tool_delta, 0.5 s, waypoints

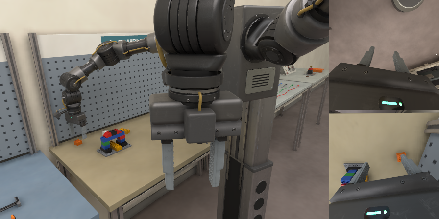R -469 488 1056, 0 100 0, -84 0 54, 90. L 34 195 267, 0 100 0, 100 0 8, 54. Base. Camera 575, -1 32 95, 100 3 0

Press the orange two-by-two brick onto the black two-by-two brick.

R468544524500499504500 L499500500 B500500500
